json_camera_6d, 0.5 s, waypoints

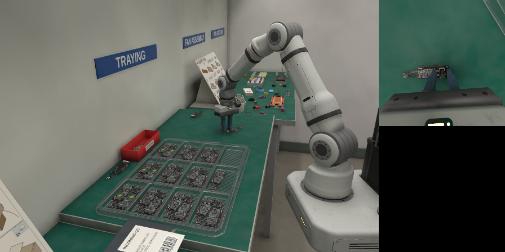R 177 13 1409, 3 94 35, -85 21 -48, 24. Base. Camera 1410, -3 -93 -35
{"arm": {"position": [0.177, 0.013, 1.409], "rotation": [0.525, 0.280, -0.803, -0.850, 0.210, -0.482], "gripper": 0.024}, "base": [0.000, 0.000, 0.000]}

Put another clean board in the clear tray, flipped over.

{"arm": {"position": [0.177, 0.012, 1.409], "rotation": [0.526, 0.281, -0.803, -0.850, 0.210, -0.483], "gripper": 0.007}, "base": [0.000, 0.000, 0.000]}
